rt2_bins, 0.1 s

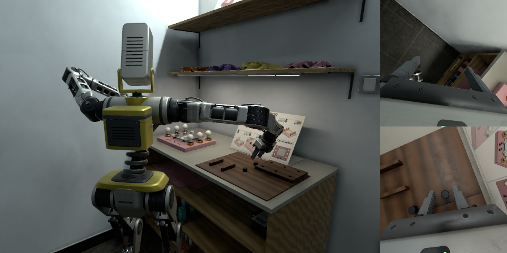R 282 -564 60, 41 33 -85, 62 -78 0, 42. L 392 286 169, 12 32 -94, 94 -34 0, 110. Base. Camera -902 -377 493, 96 14 -22, 15 -99 -1

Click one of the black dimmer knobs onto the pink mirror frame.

0 128 128 127 128 128 128 158 128 128 128 128 128 128 0 128 128 128
